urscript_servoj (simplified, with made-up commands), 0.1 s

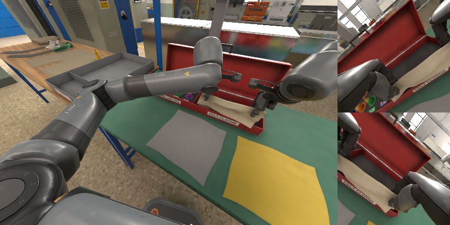R joints 91 94 -74 121 -102 76 -113, 503 -223 110, 0 0 -100, 96 -29 -1, 0, tips 16 37 124, 24 52 125, 6 53 125, -14 43 56. L joints 75 39 -56 113 54 -90 66, 558 -48 112, -1 -1 -100, -96 27 1, 0, tips 17 -35 124, 24 -51 125, 6 -50 125, -14 -43 57. Torso joints 462. Base. Head 14 46. Camera 129 20 418, 68 17 -72, 25 -97 0
right: servoj([1.5953, 1.6414, -1.2961, 2.1133, -1.7835, 1.3300, -1.9640])
right: rq_move(255)
right: set_thumb([0.016, 0.037, 0.124])
right: set_index([0.024, 0.052, 0.125])
right: set_middle([0.006, 0.053, 0.125])
right: set_ring([-0.014, 0.043, 0.056])
left: servoj([1.3068, 0.6728, -0.9714, 1.9644, 0.9429, -1.5732, 1.1583])
left: rq_move(255)
left: set_thumb([0.017, -0.035, 0.124])
left: set_index([0.024, -0.051, 0.125])
left: set_middle([0.006, -0.050, 0.125])
left: set_ring([-0.014, -0.043, 0.057])
set_torso([0.462])
set_base([0.000, 0.000, 0.0000])
set_head([0.2490, 0.7981])

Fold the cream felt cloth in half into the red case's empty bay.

right: servoj([1.6197, 1.6438, -1.2711, 2.0909, -1.7462, 1.3636, -1.9950])
right: set_thumb([0.019, 0.055, 0.117])
right: set_index([0.023, 0.041, 0.121])
right: set_middle([0.006, 0.046, 0.121])
left: servoj([1.3364, 0.6688, -0.9432, 1.9532, 0.9770, -1.6011, 1.1484])
left: set_thumb([0.019, -0.052, 0.118])
left: set_index([0.023, -0.043, 0.121])
left: set_middle([0.006, -0.041, 0.120])
left: set_ring([-0.013, -0.043, 0.057])
set_base([0.000, 0.000, 0.0005])
